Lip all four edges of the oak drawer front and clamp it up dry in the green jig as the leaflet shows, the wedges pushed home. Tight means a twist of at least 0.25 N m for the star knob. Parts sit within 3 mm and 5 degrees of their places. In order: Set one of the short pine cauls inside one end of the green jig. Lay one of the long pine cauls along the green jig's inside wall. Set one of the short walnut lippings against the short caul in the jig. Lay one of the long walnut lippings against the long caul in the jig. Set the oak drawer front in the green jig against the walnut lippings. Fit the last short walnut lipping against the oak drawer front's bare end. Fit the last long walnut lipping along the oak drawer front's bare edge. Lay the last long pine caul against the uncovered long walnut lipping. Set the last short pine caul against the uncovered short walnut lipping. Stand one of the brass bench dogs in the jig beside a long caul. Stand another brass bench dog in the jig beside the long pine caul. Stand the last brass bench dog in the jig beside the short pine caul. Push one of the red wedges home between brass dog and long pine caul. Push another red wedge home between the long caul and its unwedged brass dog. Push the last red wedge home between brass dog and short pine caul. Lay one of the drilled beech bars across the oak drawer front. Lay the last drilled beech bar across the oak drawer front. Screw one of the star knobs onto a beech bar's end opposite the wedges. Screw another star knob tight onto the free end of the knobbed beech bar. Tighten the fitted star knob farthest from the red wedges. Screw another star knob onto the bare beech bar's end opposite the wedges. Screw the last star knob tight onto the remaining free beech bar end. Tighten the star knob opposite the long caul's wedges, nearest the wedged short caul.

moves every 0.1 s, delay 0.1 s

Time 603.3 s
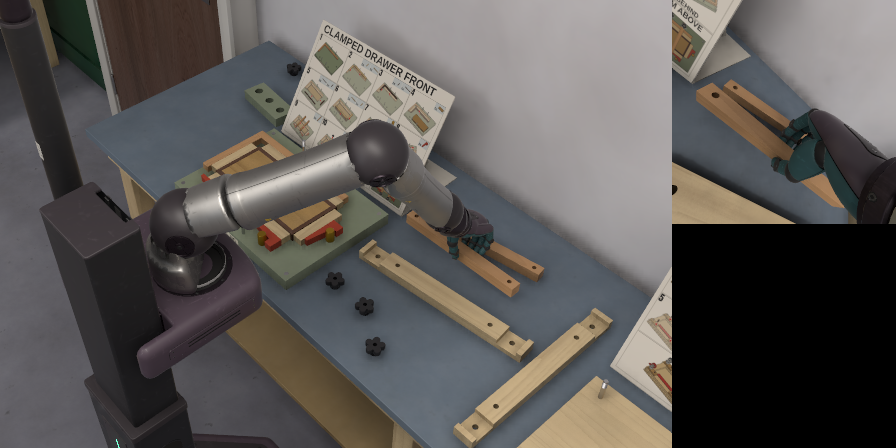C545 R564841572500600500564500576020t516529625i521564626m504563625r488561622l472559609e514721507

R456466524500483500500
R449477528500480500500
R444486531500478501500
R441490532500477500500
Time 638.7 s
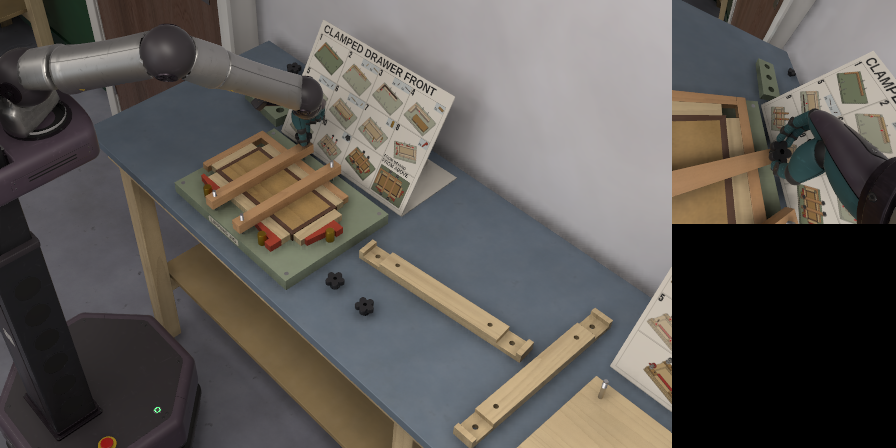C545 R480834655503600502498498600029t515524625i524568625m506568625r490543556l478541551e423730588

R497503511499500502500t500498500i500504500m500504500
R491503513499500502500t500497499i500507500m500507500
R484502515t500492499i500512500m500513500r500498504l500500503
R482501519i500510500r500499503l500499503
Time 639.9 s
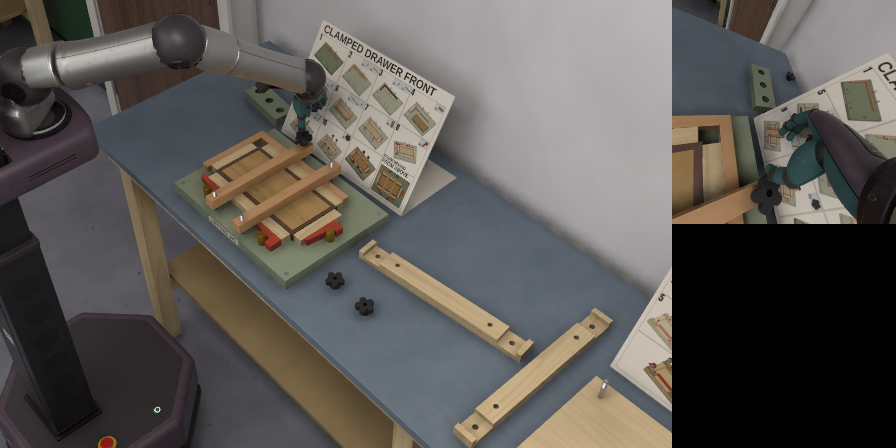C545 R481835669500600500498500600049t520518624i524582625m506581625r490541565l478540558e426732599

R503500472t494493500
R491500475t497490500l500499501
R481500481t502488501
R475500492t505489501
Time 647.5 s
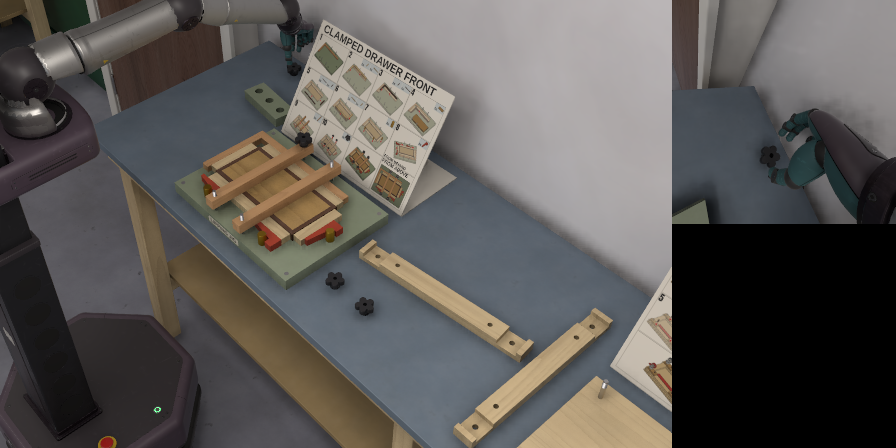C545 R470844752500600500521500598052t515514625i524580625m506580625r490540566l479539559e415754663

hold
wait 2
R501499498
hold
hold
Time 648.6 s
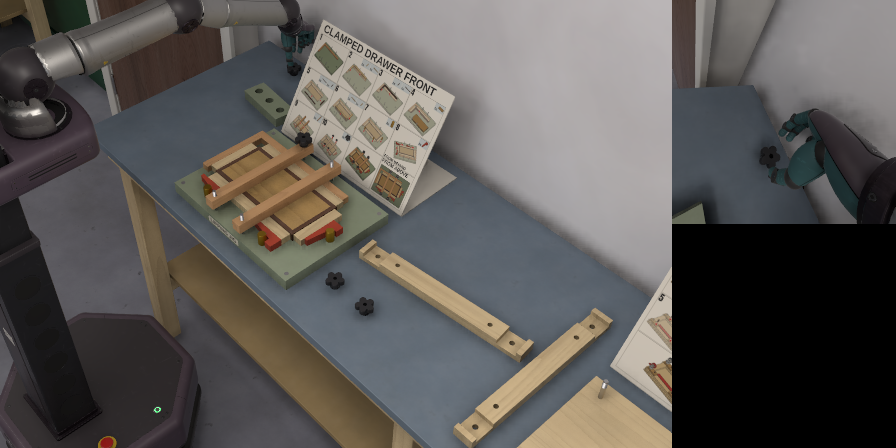C545 R470845752500600500521500598049t515515625i524579625m506579625r490540566l479539559e415756663

R499519497t500505500i500495500m500495500
R499517498i500495500m501495500
R499513499t500504500i500495500m501495500
R499508498t500505500i500495500m500495500
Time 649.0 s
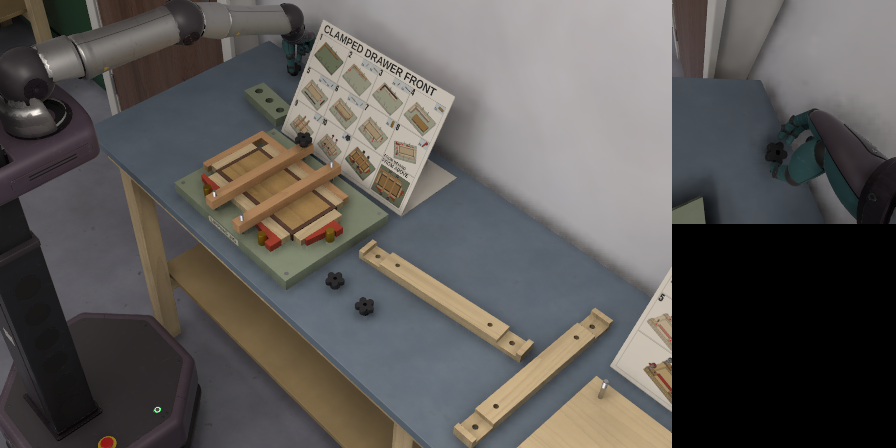C545 R470851752499600500516500599035t515522625i524572625m506572625r490540566l479539559e415763664

Rt500500499i500495500m500495500
Rt501504499i499499500m500499499r500500499
Rt501510498i499498499m500497498r500501498l500500498
Rt502516497i499496499m500495498r500500497l501500497
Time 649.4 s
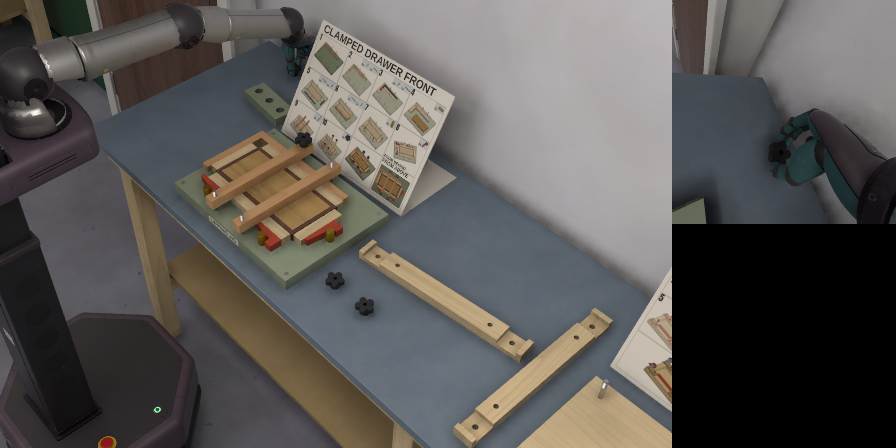C545 R470853752499600500516500599031t515522624i524568626m506568626r490540566l479539559e415765664

Ri499494498r500500497
Ri499493498m500493498r500500497l501501497
Rt501514497r500500497
Rr500500497l500501498
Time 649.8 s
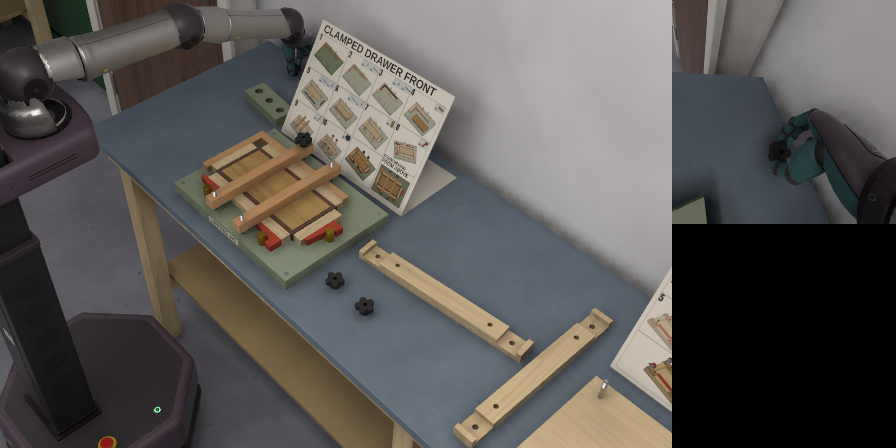C545 R470853751499600500516500599029t515525624i524569625m506569625r490540562l479539556e415765664

R499497499r500500497l500500498
R499487499
R499473497r500501497l500501498
R498459490500499500500
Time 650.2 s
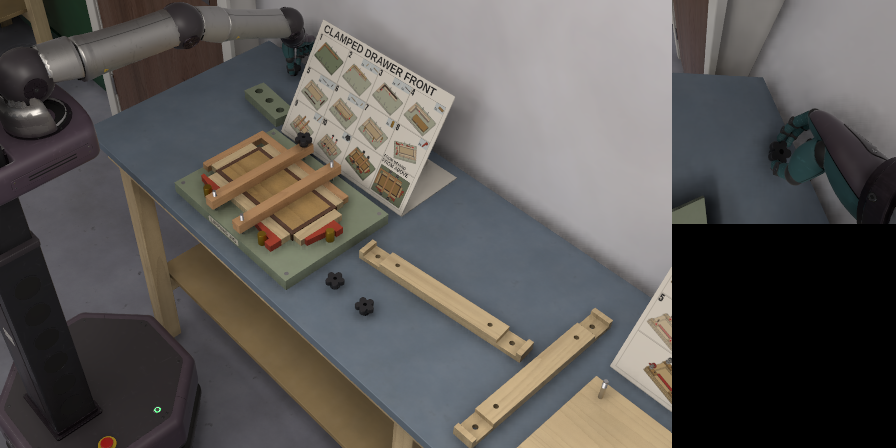C545 R470852751499600500516500599029t515525624i524569625m506568625r490540559l479540553e415765664

R495452481500498500500
R490458465500496500500t500514497r500501499l500501499
R486469452500495500500
R483481441500494500500
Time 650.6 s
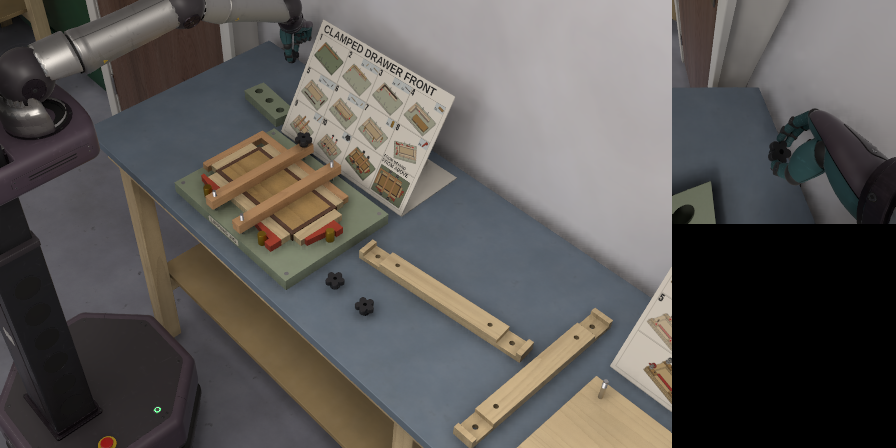C545 R469838746500600500514500599029t515525624i524569625m506568625r490541557l478541552e418747657

R482489437500493500500r499501499
R481493435500493501500
R481494435500493501500
R481494435500493501500
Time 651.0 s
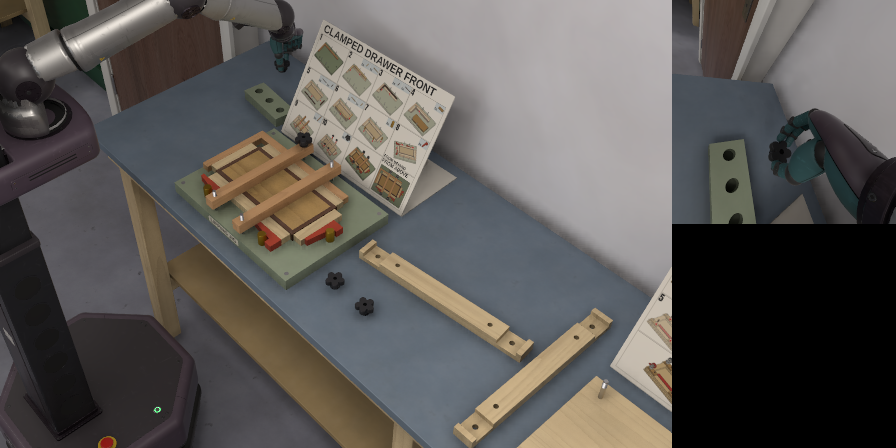C545 R463833726500600500506500600029t514525624i524569625m506568625r490542556l478542551e422731639

R480495435500492500500e501479449
R480495436499492501500e498481449
R481495436499493501500e496484449
R481494436500493501500e494486448
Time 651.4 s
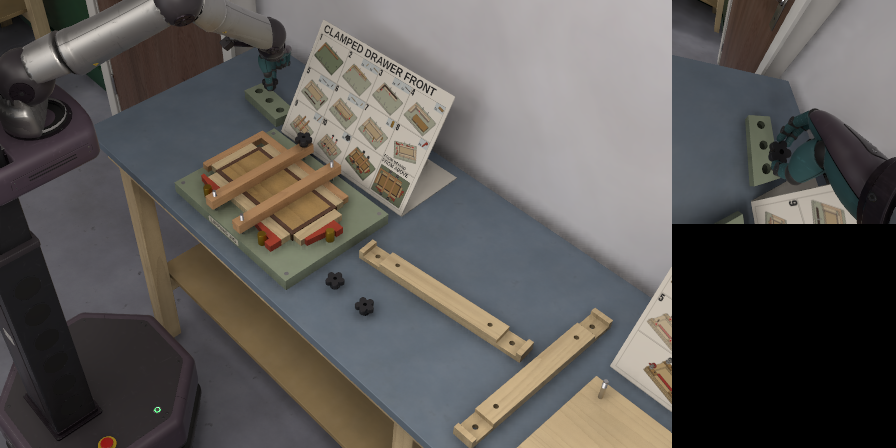C545 R457831703500600500497500600029t514525624i524569625m506568625r490542556l478542551e423723620

R481494435500493500500e491487448
R481494435500493500500e488488449
R481495435500493500500e485489451
R481495436500493501500e483490453
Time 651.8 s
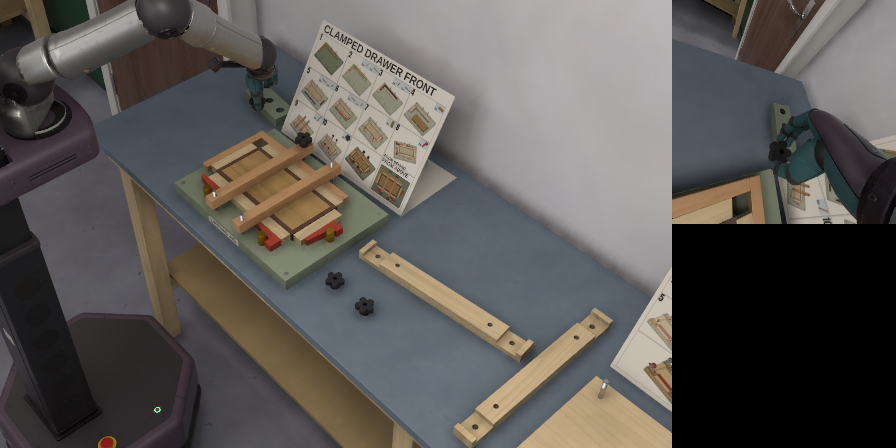C545 R450830681500600500489500599029t514525624i524569625m506568625r490542556l478542551e420717601

R481495436500493501500e480490455
R481494436499493501500e478491456
R481494436499492500500e476491458
R481494436499493500500e474491460
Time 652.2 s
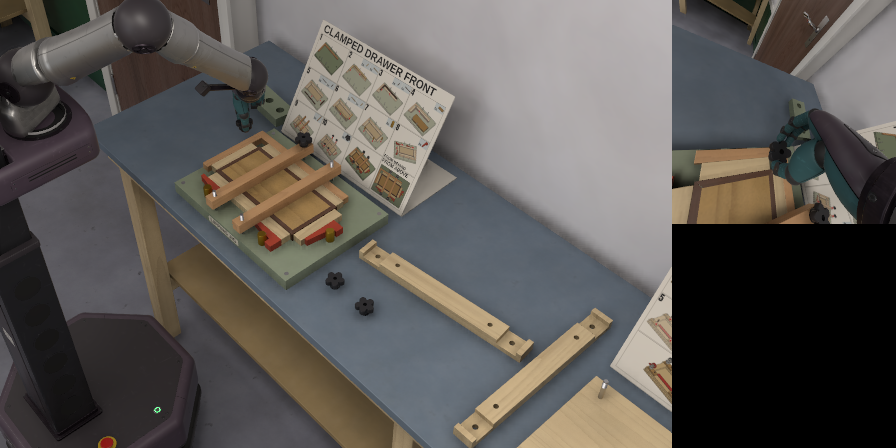C545 R444828659500600500481500598029t514525624i524569625m506568625r490542556l478542551e413714584

R481495436500493500500e472491463
R481495436500493501500
R481495436500493501500
R481496437500493500500
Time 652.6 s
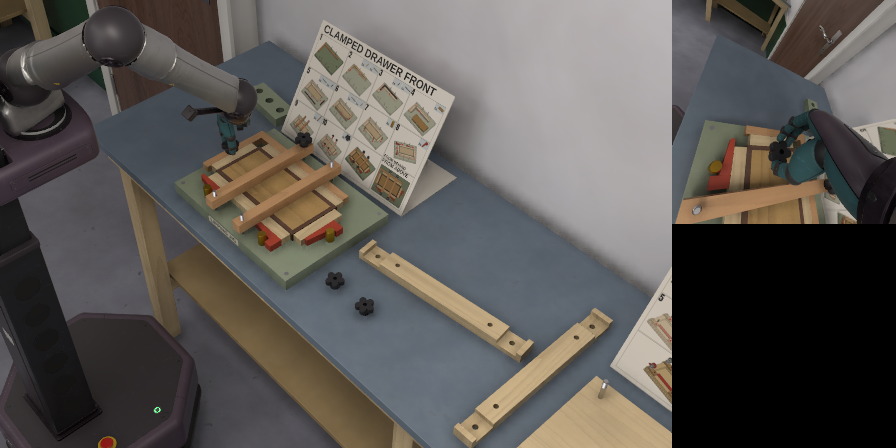C545 R438826636500600500472500596029t514525624i524569625m506568625r490542556l478542551e403711571

R481499440500493500500
R485506452499494500500
R489513467
R494512483499498501500
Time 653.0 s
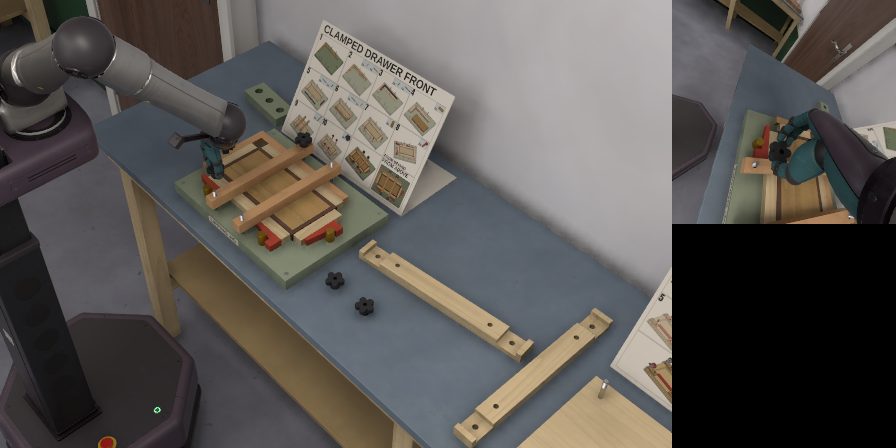C545 R432826616500600500465500594029t514525624i524569625m506568625r490542556l478542551e394709561

R497507493
hold
hold
R499500501
